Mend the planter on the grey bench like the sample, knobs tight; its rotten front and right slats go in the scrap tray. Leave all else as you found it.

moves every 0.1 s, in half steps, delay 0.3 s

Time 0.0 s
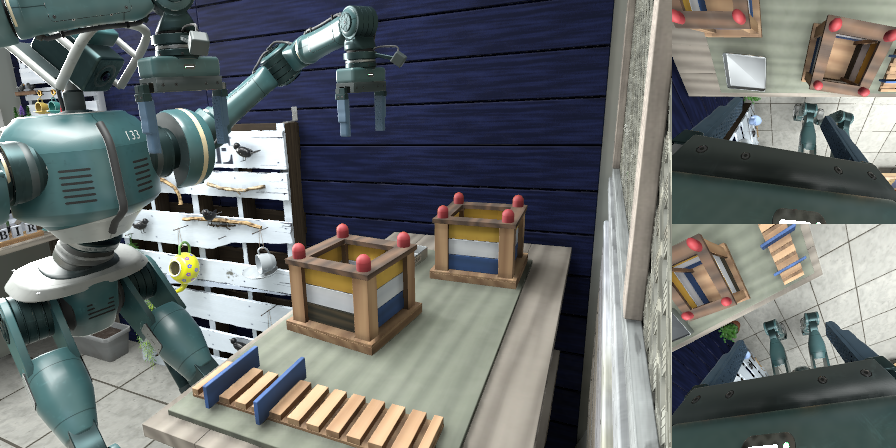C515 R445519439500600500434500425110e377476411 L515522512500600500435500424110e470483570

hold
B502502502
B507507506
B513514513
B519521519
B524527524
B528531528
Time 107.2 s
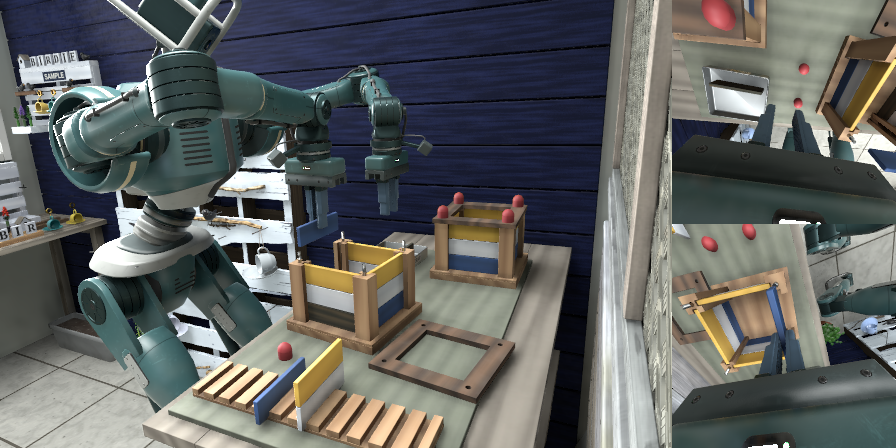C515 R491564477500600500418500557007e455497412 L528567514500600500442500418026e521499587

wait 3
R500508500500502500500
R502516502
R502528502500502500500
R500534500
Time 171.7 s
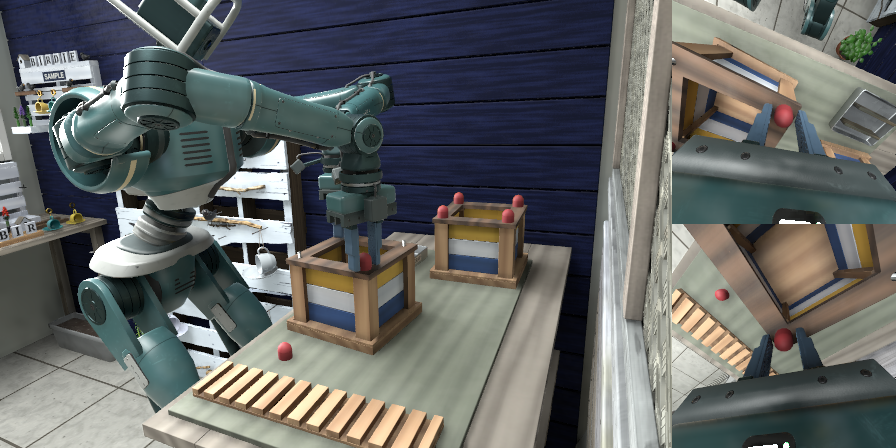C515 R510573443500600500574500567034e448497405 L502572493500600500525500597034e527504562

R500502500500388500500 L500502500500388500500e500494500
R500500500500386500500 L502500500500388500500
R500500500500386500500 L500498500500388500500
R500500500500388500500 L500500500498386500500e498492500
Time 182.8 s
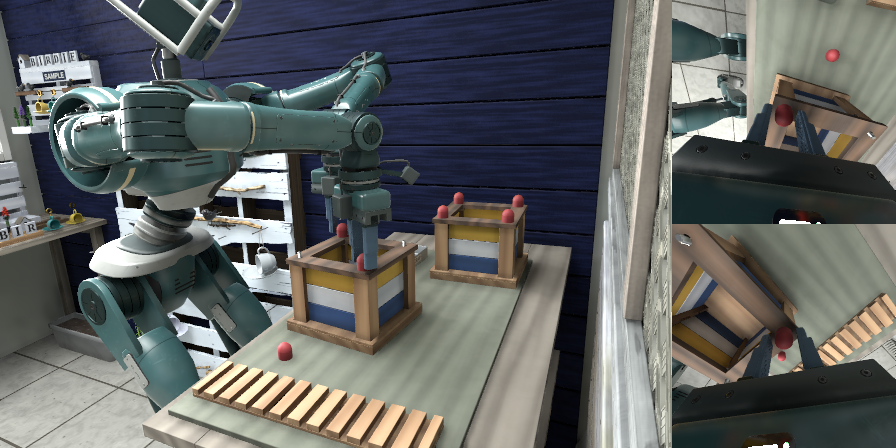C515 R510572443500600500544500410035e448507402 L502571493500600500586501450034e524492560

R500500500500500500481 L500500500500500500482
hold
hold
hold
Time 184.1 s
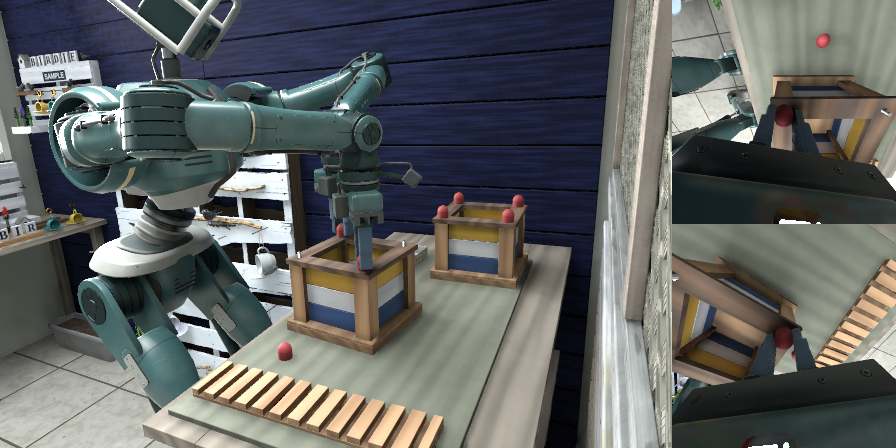C515 R510572443500600500515500401024e448507402 L502571492500600500567500426024e524492560

R500500500502612500500 L498500502502612502500e502508502
R500500500502612500500 L498500502502612500500
R500500498500614498500e500488502 L498500502502612500500
R500500498500614498500 L498500502502612500500
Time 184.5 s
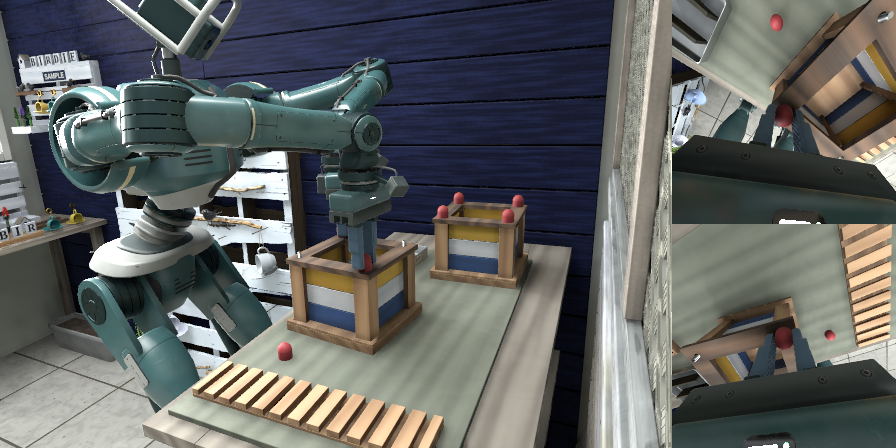C515 R510572443500600499438500422024e448505402 L502571492500600500491500400024e525495560

R500500498500612498500 L498500504502612500500e502506502
R500500498500612500500 L500500504502614500500
R500500498500612500500 L500500504502614500500
R500500498500612500500 L500500504502612498500e500504498
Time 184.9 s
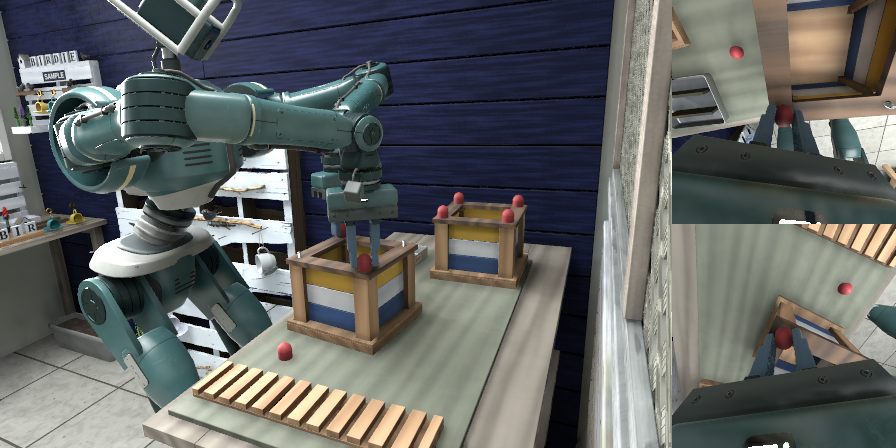C515 R510572443500600500400500504024e448503403 L502571492500600499415500448024e526497561

R500500498500612500500e500484504 L500498504502612498500
R500500500500614500500 L500498504502612498500
R500500500500614500500 L500498504502612498500
R498500500500612500500 L502498502502612498500
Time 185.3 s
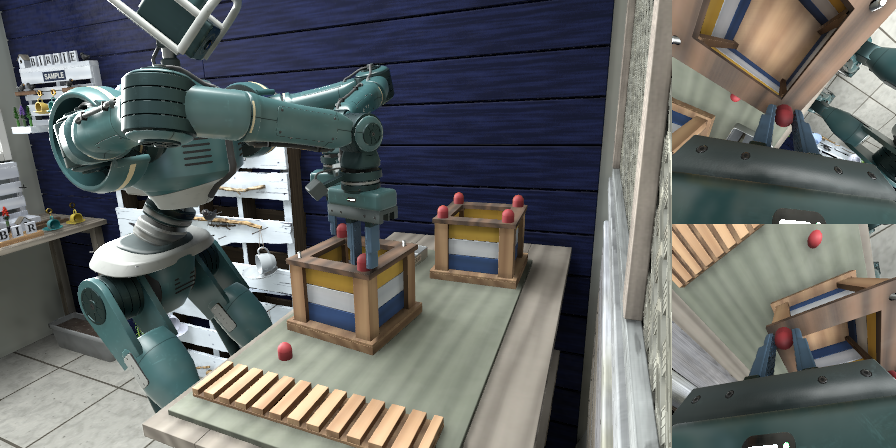C515 R510572443500600500435500576024e448502403 L502571492500600499404500529024e526499561

R498500500500612500500 L502498502502612498500e500502498
R500498500500612500500 L502498502502612500500
R500498500500612500500 L502498502502612500500
R500498500500612500500e500482506 L502498502500612500500e500504502
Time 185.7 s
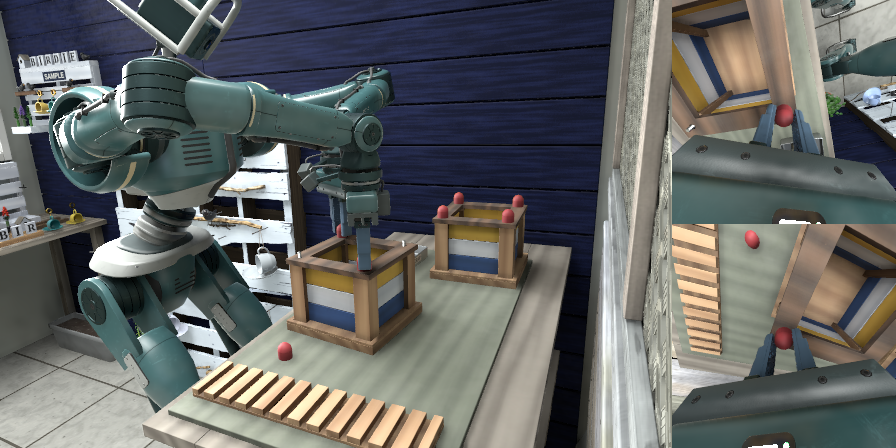C515 R510572443500600500503500600024e448499404 L502571492500600500448500585024e527501561

R500498500500614500500 L502498500500614500500
R500498500500612500500 L502498500500612500500
R500498500500612500500 L502498500500612500500e500502500
R500498500500612498500 L502498500500612500500
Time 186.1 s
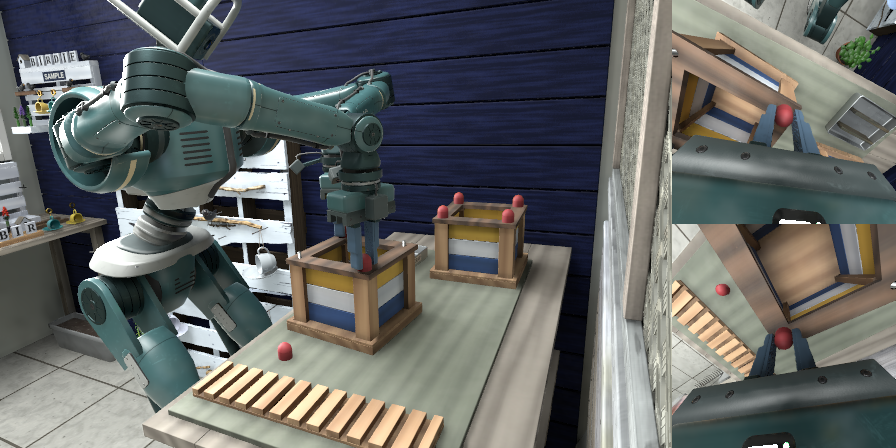C515 R510572443500600500582500557024e448497405 L502571493500600500538501593024e527502562

R500498500500612498500 L500498500500612500500
R500498500500606500500e500478510 L500498498500606500500
R500498500500592500500 L500498498500592500500
R500498500500564500500 L500498498500564500500
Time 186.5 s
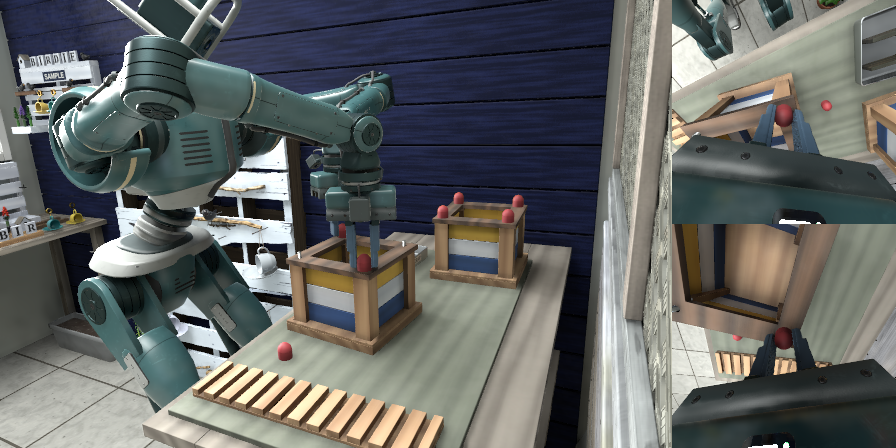C515 R510572443500600500597500477024e448493406 L502572493499600500594501535024e527503562

R500498500500530500500 L500498498500530500500
hold
hold
R500498500500500500510 L498498498500500500510
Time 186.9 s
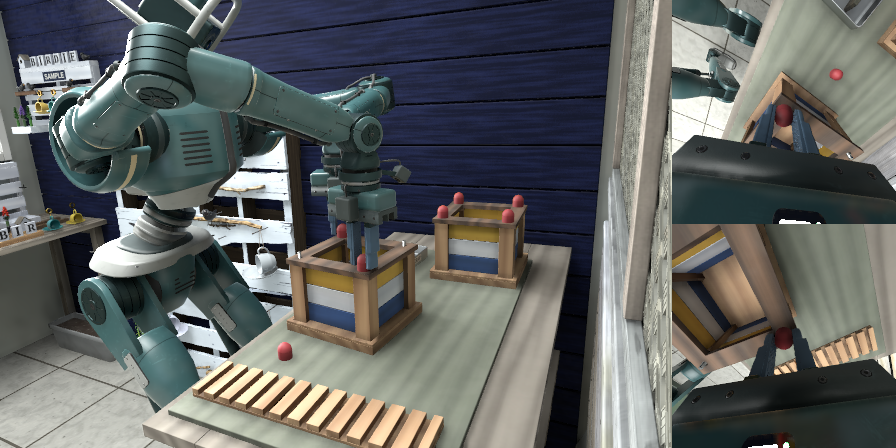C515 R510572443500600500569500428024e449490408 L502572493499600500597501478024e527505562

hold
hold
hold
R500502500500494500500 L500500502500494500500
